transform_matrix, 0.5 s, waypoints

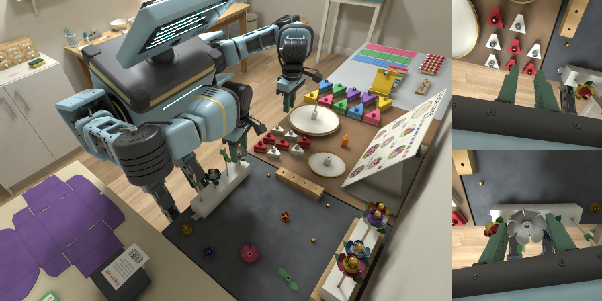R 359 20 222, 1 0 -100, 21 -98 0, 55. L 376 292 248, 0 1 -100, 0 -100 -1, 24. Base. Camera 760 -457 819, -51 53 -68, 76 64 -7
right matrix: 0.979 0.205 0.008 0.359 0.205 -0.979 -0.002 0.020 0.007 0.004 -1.000 0.222; gripper: 0.055
left matrix: 1.000 -0.004 -0.004 0.376 -0.004 -1.000 0.010 0.292 -0.004 -0.010 -1.000 0.248; gripper: 0.024
base: 0.000 0.000 0.000

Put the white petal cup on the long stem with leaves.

right matrix: 0.989 0.149 -0.001 0.321 0.149 -0.989 0.005 0.031 0.000 -0.005 -1.000 0.226; gripper: 0.053
left matrix: 1.000 -0.004 -0.004 0.376 -0.004 -1.000 0.010 0.292 -0.004 -0.010 -1.000 0.249
